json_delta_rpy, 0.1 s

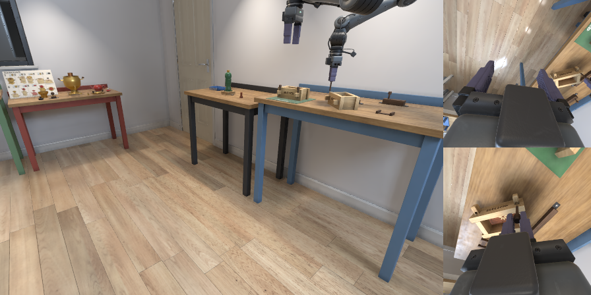R 358 -453 1005, 0 0 -100, 45 -89 0, 16. L 462 -34 1194, 0 0 -100, 0 -100 0, 94. Base. Camera 63 1051 1148, 54 -75 -37, -82 -58 -1

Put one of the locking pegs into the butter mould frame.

{"right": {"position": {"x": -0.4, "y": -0.1, "z": -4.3}, "rotation": {"roll": 0.2, "pitch": -0.2, "yaw": 0.0}, "grip": 0.00}}
